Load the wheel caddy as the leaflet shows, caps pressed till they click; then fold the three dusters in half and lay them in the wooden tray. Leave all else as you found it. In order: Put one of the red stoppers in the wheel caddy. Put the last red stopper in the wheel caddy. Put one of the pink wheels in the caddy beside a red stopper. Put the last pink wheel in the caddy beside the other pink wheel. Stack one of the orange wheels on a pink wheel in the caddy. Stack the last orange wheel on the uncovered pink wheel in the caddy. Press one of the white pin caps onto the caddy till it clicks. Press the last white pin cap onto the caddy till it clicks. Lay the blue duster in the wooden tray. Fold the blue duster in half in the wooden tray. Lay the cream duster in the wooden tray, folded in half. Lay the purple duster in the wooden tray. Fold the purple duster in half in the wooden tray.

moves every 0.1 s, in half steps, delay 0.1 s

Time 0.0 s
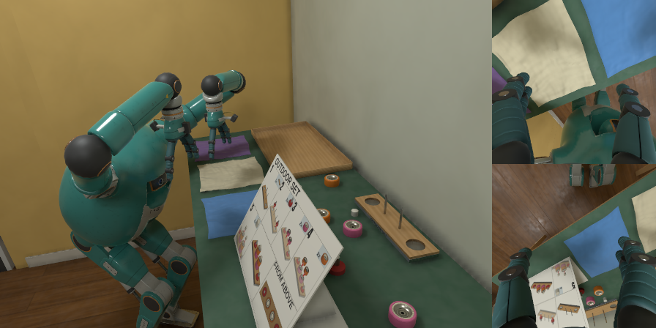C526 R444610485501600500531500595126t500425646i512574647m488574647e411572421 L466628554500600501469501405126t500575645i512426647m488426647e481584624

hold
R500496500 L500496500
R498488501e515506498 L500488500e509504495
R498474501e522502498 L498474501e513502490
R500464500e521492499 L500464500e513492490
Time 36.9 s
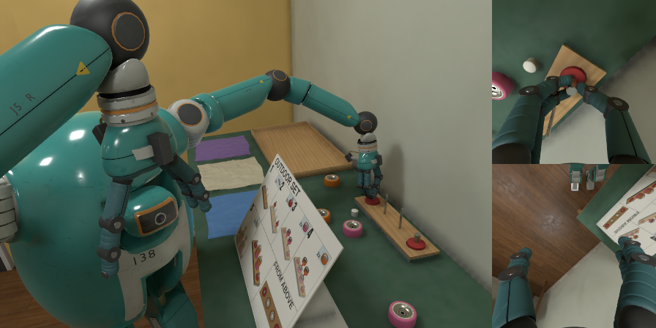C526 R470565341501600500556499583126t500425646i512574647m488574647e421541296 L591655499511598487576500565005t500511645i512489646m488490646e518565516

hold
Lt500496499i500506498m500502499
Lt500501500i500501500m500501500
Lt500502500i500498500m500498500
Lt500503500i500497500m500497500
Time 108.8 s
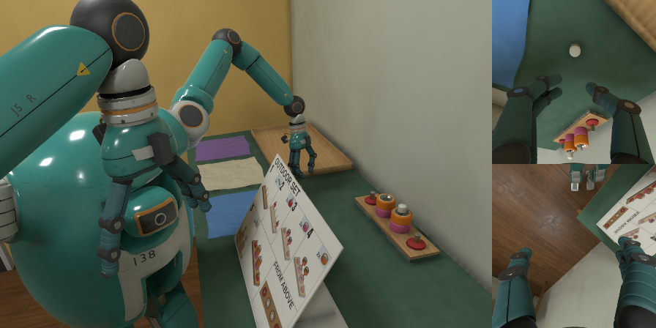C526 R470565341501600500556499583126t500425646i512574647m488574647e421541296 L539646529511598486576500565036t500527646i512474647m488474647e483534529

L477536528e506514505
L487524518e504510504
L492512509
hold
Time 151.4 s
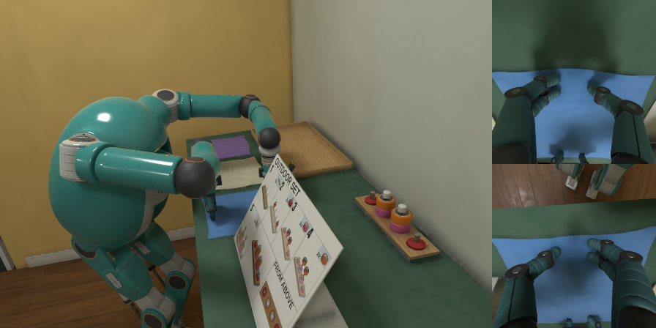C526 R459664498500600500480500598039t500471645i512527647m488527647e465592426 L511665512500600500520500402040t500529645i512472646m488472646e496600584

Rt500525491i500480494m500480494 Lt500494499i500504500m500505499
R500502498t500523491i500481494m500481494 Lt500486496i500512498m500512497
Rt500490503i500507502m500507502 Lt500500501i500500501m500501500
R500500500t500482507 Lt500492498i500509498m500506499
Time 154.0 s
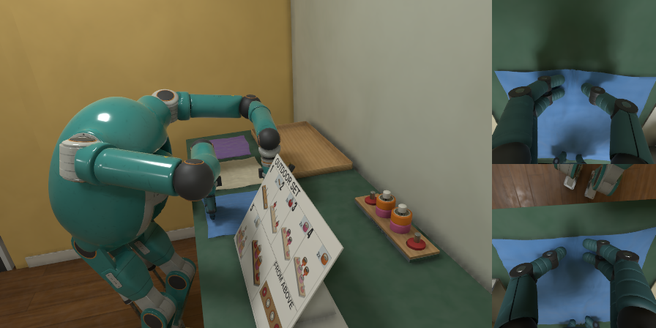C526 R459664499500600502480498598016t500484642i512518644m488518645e465593424 L511665512500600502520502402018t500516642i512481645m488481645e497600583

Rt500485507i500509504m500510504 Lt500513506i500493503m500492504
Rt500478510i500514506m500515506 Li500487505
Rt500475510i500516506m500517506
Rt500486505i500511504m500514504 L500502502t500510503i500491503m500491503
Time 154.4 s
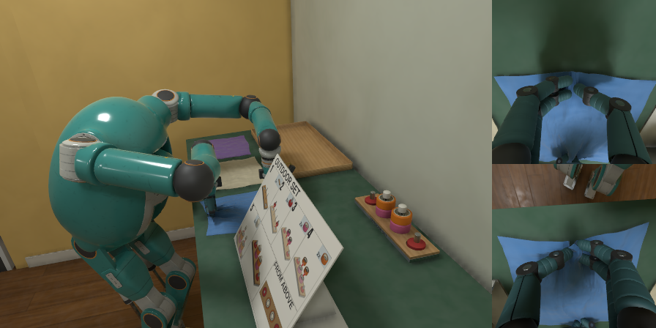C526 R459664498500600502480498598008t500488642i512514644m488513644e465593424 L511665512500600502520502402008t500512642i512488644m488487644e497600583

R500502500t500488503i500508502m500510502 L500500500i500492503m500492503
Rt500489502 Lt500507503m500492503
Rt500490502i500504501m500504501 Li500493502m500492502
Rt500491502 Lt500503501i500494502
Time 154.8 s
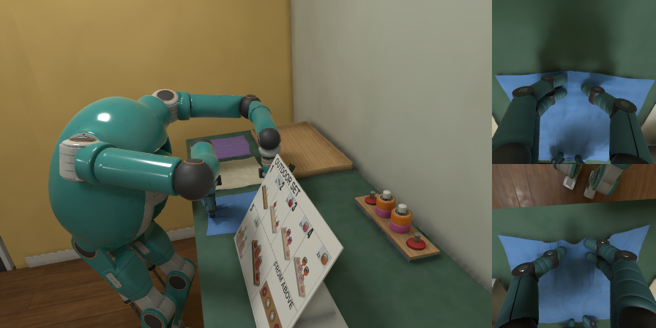C526 R459663499500600502480498598027t500479645i512523648m488525648e465592424 L511665511500600502520502402022t500520645i512481646m488482646e497600583

Ri500501500m500500501
Rm500499500
Rt500492502 L500506500t500501500i500499500m500499500
Ri500500499m500499499 Lm500501500
R501508496t500501501i500494499m500493499 L502508502t500496499i500504499m500504499
Rt500505500i500493499m500492499 Lt500486495i500511496m500512496
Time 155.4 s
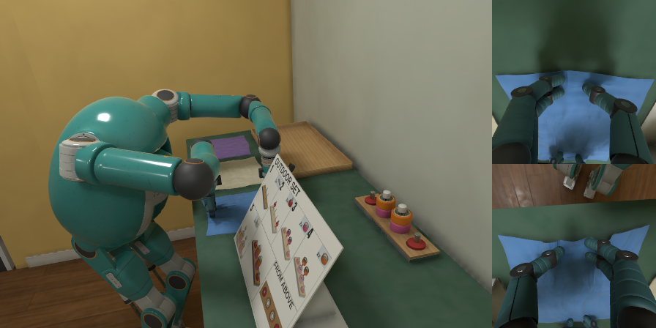C526 R459663499500600502480498598030t500477646i512523647m488524648e465592424 L511665511500600502520502402026t500521645i512479647m488478647e497600583

Rt500505500 Lt500476489i500519493m500519493
R500508500t500505500i500495500m500493499 L500508500t500473486i500522491m500522491
Rt500501500i500495500m500494500 Lt500481490i500518493m500517493
Rm500494500 Lt500489495i500511496m500511496
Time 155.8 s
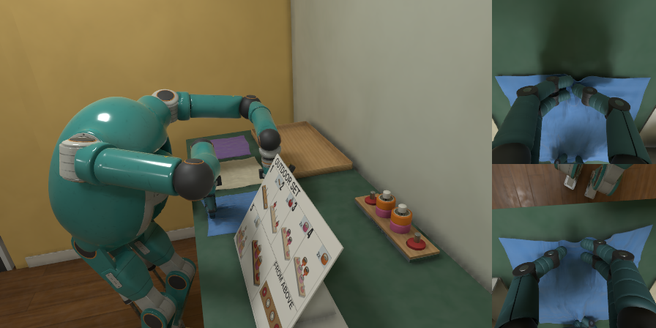C526 R459663498500600501480499598019t500481646i512517646m488517647e465592424 L511666512500600502520502402000t500502637i512494641m488493642e497600583

Ri500495500m500495500 Li500510497m500511496
Ri500495500m500494500 L502500500t500489495i500510497m500509497
Ri500495500m500494500 Li500511496m500509497
Ri500495500m500494500 Lt500488493i500511495m500510496
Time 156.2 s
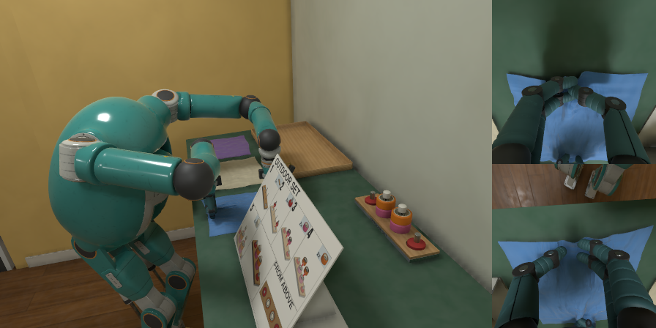C526 R459663498500600501480499598014t500480645i512512647m488510647e465592424 L511666511500600502520502402000t500500638i512497642m488498641e497600583

Ri500495500m500494500 Lt500487493i500512495
Rt500501500i500495500m500493499 Lt500486492m500511495
Ri500494500m500498499 Li500513494
Ri500494500 Lt500485491m500512495
Ri500498499m500497498 Li500514493
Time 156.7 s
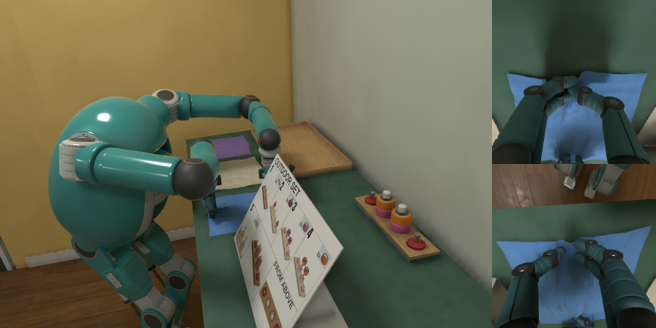C526 R459663499500600502480498598010t500479646i512506647m488506648e465592424 L511665512500600502520502402000t500500640i512498643m488498642e497600583

Rt500513496i500491495m500489496 Lm500512494
Rt500524489i500483490m500482491 Lt500484490
Rt500530485i500478487m500478488 Li500515493m500513494
Ri500483491
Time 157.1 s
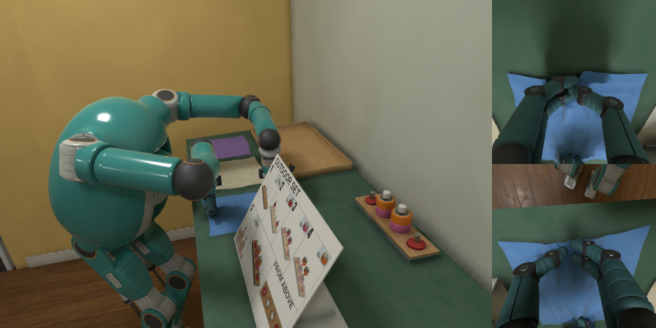C526 R459664498500600502480498598000t500488643i512499644m488497644e465593424 L511665512500600502520502402000t500500640i512498643m488499643e497600583

Rt500518490 Lm500513493
Lt500483489i500515492m500513493
Rt500518490m500485492
Lm500513493
Li500516492
R502496500t500519490i500486492m500485491 L502500500
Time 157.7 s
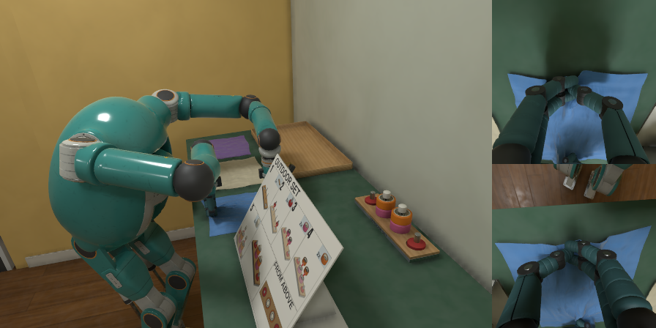C526 R459664499500600502480498598000t500492641i512495643m488494643e465593424 L511665512500600502520502402000t500500641i512498644m488499643e497600583

R502490500 L500494500
R500486500 L500490500t500482489m500513493
R500486500 L500488500m500513493
R500486498t500519489i500485491m500485491 L500486500i500514492m500514493
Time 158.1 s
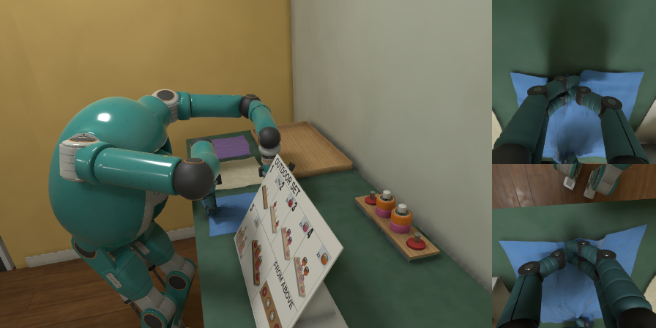C526 R459662499500600502480498598000t500492642i512495643m488494643e465592424 L511664512500600502520502402000t500498640i512501643m488500643e497599583

R500488498i500488491m500487491 L500486500
R500492500m500488491 Lt500484489
Ri500488492 Li500515492
Rt500514493i500492495m500492494 Lm500514492
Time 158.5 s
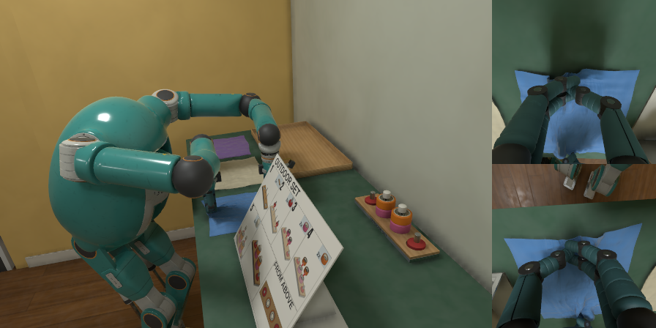C526 R459660499500600502480498598000t500492642i512495643m488495643e465590424 L511661512500600502520502402000t500498640i512501643m488500643e497598583

Rt500508497i500496498m500497498 Lt500483489
R500500500t500504498i500499499m500499499 L500498500t500484489i500514492
R500494500498500500500t500502499i500503500m500503500 L500492500498500500500t500491494i500508495m500508496
R500486500496500499500t500497501i500511502m500511502 L500486500496500499500t500503501i500498500m500498500
Rt500485503i500519503m500519503 L500490500t500520505i500482503m500483503
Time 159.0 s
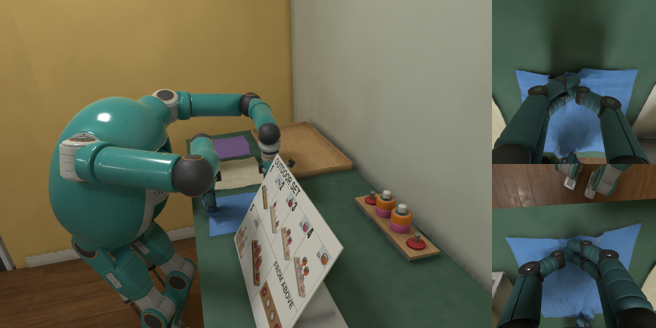C526 R459659499500600502480498598000t500492642i512498644m488498644e465590424 L511661512500600501520501402000t500498641i512501643m488500643e497598583

Rt500476503i500531503m500531503 Lt500525504i500476503m500478503
R500500500t500472502i500532502m500532502 Lt500538504i500470503m500472503
Ri500524501m500525501 Lt500530502i500473502m500473502
Rm500514500 Lt500518500i500482500
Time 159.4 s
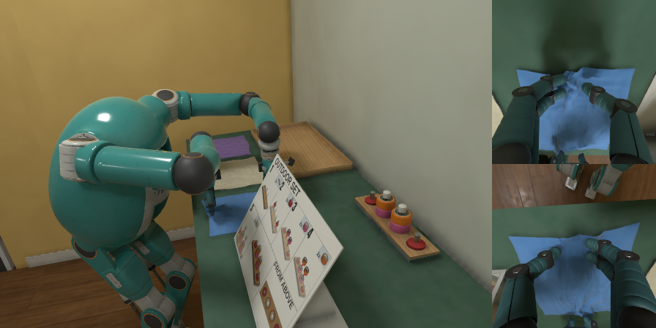C526 R459658499500600500480500598044t500468645i512529647m488529647e465589425 L511659511500600500520500402033t500526645i512476647m488477647e497597584

Rt500496500
Rt500499500 Lt500502500m500496499
Rt500497500i500504499m500504499 L500500500t500503501i500496500m500496500
Rt500492500i500509499m500508499 Lt500509501i500491500m500491500
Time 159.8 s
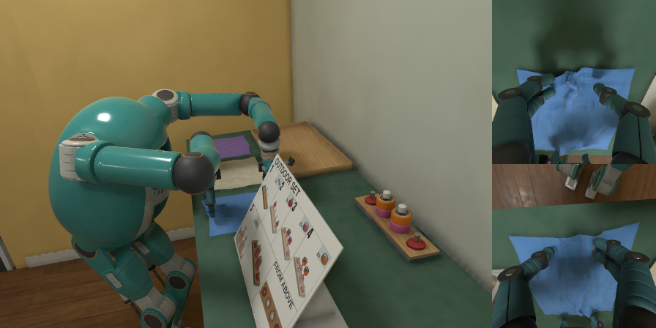C526 R459658499500600500480500598059t500461645i512537647m488538647e465589425 L511659512500600500520500402058t500538645i512463647m488463647e497597584

Lt500508500m500491500
Ri500506500
hold
hold
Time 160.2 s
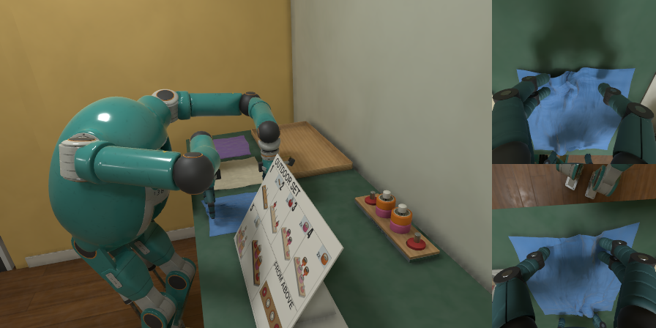C526 R459658499500600500480500598074t500454645i512545646m488545646e465589425 L511659512500600500520500402074t500546646i512455647m488455647e497597584

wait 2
R502502500 L496502499
R506504501 L494504499
R508508500 L490506498
R510510500 L488508498
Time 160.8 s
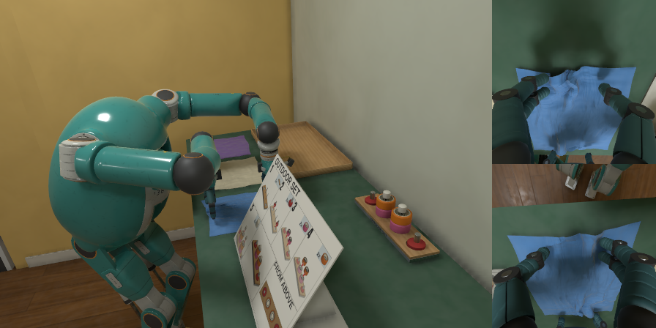C526 R460658499500600500480500598075t500453645i512546647m488545646e465589425 L510660511500600500520500402075t500547645i512455647m488454647e497597584

R508512500502500500500 L488510498
R506512501 L492512498502500500500
R504514501 L496512497
R502514500 L498512498
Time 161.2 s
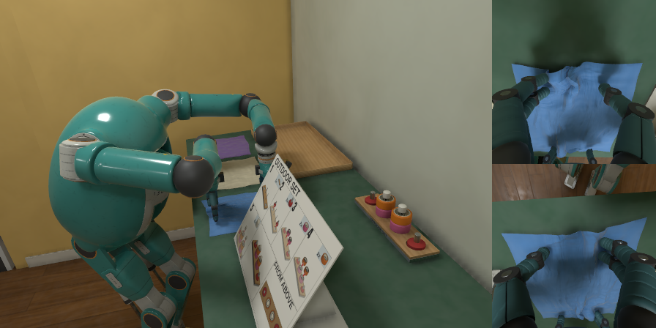C526 R462661499500600501480499598075t500453645i512546647m488545646e465591425 L508662511500600501520501402075t500547645i512455647m488454647e497599584

R500512500 L498512500
R500510500 L500512500
R500508500 L500508500
L500506500
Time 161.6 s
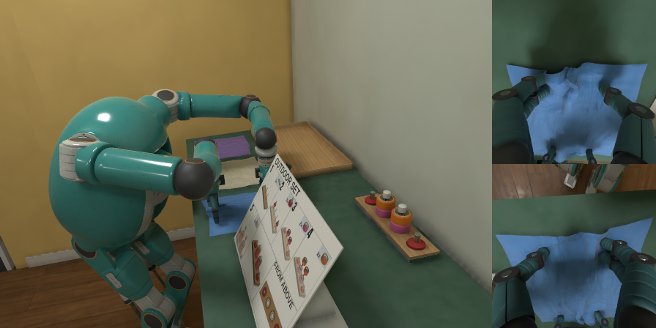C526 R462663499500600501480499598075t500453645i512546647m488545646e465592425 L508664511500600501520501402075t500547645i512455647m488454647e497600583

R498502500
hold
Li500499500
Rt500499501
Rt500505501i500496500m500495501 Lt500495500i500504500m500504500
Rt500513500i500488500m500487500 Lt500488500i500512500m500512500
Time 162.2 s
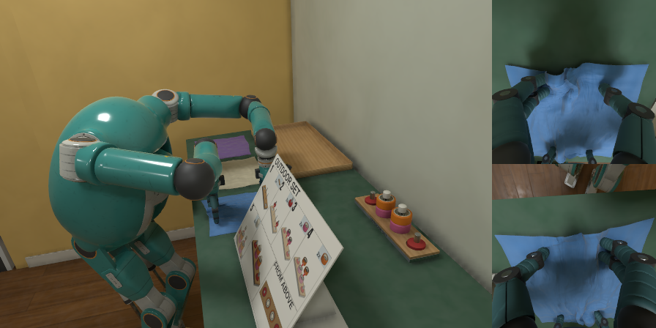C526 R462664499500600501480499598075t500453645i512546647m488545646e465592425 L508665511500600501520501402075t500547645i512455647m488454647e497600583

Rt500512500 Lt500488500
Rt500511500i500488500m500488500 Lt500488500i500512500m500512500
Rt500512500i500488500m500488500 Lt500488500i500512500m500512500
Rt500512500i500488500m500489500 Lt500489500i500512500m500512500
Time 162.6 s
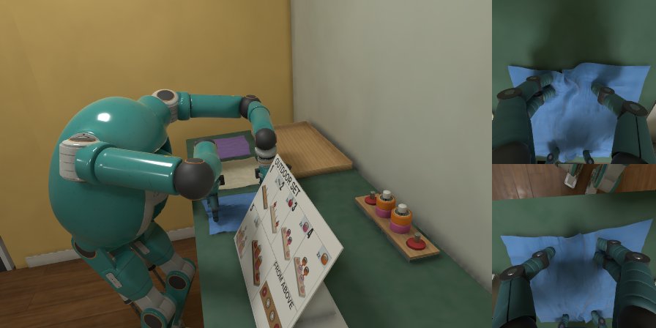C526 R461664499500600501480499598056t500462646i512537647m488534646e465592425 L508665511500600502520502402056t500535645i512462647m488463647e496600583

Rt500512500i500489500m500495500 Lt500495500i500512500m500512500
Rt500506499i500495500m500495500 Lt500496500i500511500m500506500
Rt500506499i500495500 Li500506499m500505499
Rt500508498i500495499m500495499 Lt500493499m500504499
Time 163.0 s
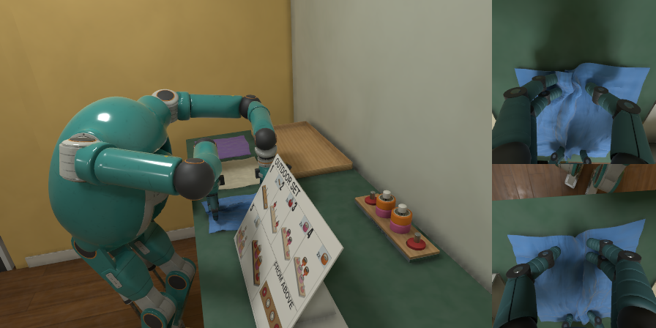C526 R461664499500600501480499598037t500471646i512526647m488525646e465592425 L508665511500600502520502402037t500525645i512469647m488474647e497600583

Rt500513496i500491497m500491497 Lt500488496i500510497m500509497
Rt500517494i500486496m500487496 Lt500501500i500505500m500502500
Rt500513496i500488497m500489497 Lt500504501i500504500
Rt500505499i500494499m500495499 Lt500500501m500501500
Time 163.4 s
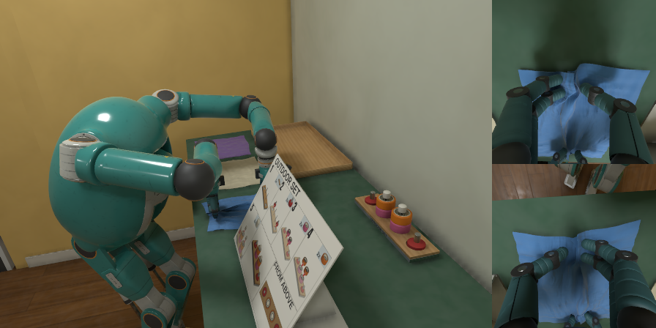C526 R461664499500600501480499598013t500486642i512516644m488515644e465593425 L508665511500600501520501402025t500519644i512475646m488479646e497600583

Rt500500502i500499501m500499501 Lt500503501i500502501m500498501
Rt500498502i500502502m500501502
Rt500497502m500501502 Li500503501
Lt500500501i500502500m500501500
Rt500503499i500497499m500497499 Lt500495500i500506500m500505500
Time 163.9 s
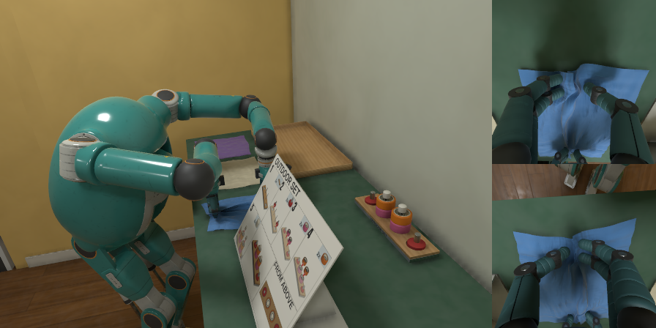C526 R461664499500600501480499598013t500485644i512515645m488514645e465593425 L508665511500600501520501402030t500524645i512476647m488477647e496600583

Rt500510497i500493498m500492498
Rt500512495i500491497m500490497 Lt500494500m500505500
Rt500511496i500492498 Lt500498500i500503499m500501500
Rt500508497i500494498m500492498 Lt500492497i500509497m500506498
